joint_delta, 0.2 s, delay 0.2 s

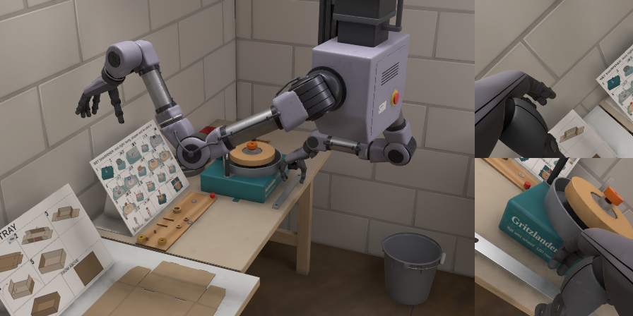R joints -19 12 108 17 -52 -8, 373 -310 63, 0 1 -100, 98 17 0, 50, tips 15 14 124, 23 80 125, 5 79 125, -11 40 66, -27 37 59. L joints 54 27 96 28 -112 3, 593 425 527, 0 0 -100, -100 0 0, 96, tips 15 12 123, 26 -105 124, 5 -106 125, -16 -106 122, -40 -102 103. Torso joints 663. Base. Camera -682 1638 1202, 51 -75 -43, -83 -56 -1

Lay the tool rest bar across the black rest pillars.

R503496482502515492520t500490500i501510500m500511500r500500500l500501499 B500500500
